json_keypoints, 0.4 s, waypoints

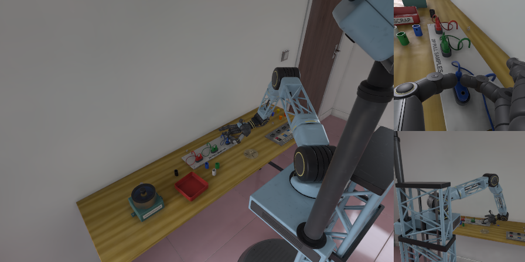R 724 -204 47, 31 85 -42, 94 -34 1, 4, tips 0 -16 159, 30 94 177, 0 11 161, -30 107 171. Base. Camera -171 717 1051, 65 -48 -59, -62 -79 -5
{"arm": {"points": [686.5, -306.1, 98.2, 712.7, -200.0, 47.3, 735.0, -208.0, 47.6], "thumb": [0.0, -15.7, 158.6], "index": [30.3, 94.1, 176.8], "middle": [0.0, 11.4, 161.3], "ring": [-30.3, 107.2, 170.9]}, "base": [0.0, 0.0, 0.000]}

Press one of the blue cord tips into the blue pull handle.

{"arm": {"points": [686.6, -306.0, 95.6, 712.2, -199.7, 44.4, 735.6, -208.2, 44.8], "thumb": [0.0, -16.7, 158.6], "index": [30.3, 93.7, 176.8], "middle": [0.0, 12.4, 161.4], "ring": [-30.3, 108.1, 170.9]}}
